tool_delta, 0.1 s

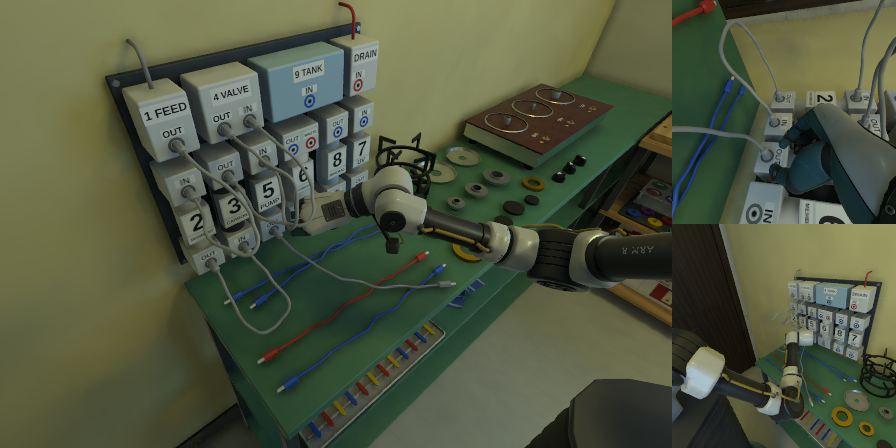R -66 541 585, -50 69 53, -81 -15 -57, 12, tips 15 28 124, 15 66 125, 7 43 74, -10 41 66, -21 40 59. Base. Camera 1481, 1 67 74, 100 -1 0

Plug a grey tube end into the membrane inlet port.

R522459493521509514501t500500500i500500500m500500500r500500500l500500499 B500500500
